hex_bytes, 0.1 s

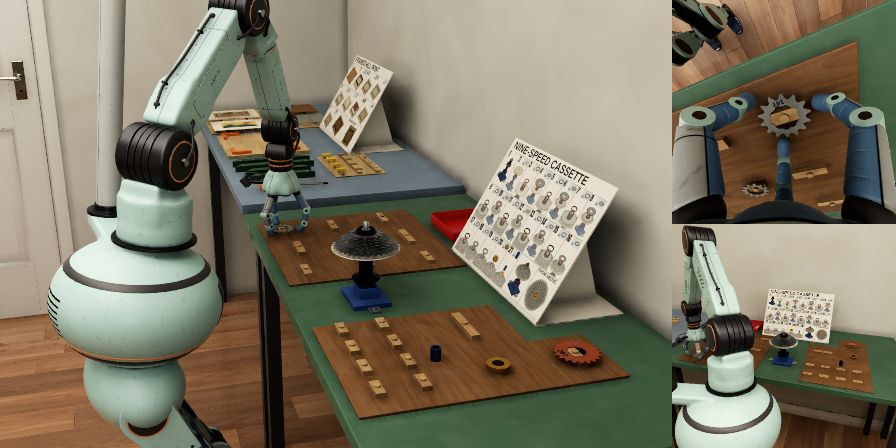R -143 701 1967, -1 100 0, 58 1 81, 71, tips 0 -44 147, 37 22 146, -38 22 146. Base. Camera 718, 0 33 94, 100 1 0

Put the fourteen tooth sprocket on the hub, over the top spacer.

8008008008008008008ED80081F8007E57EB80081B7F2800800800800
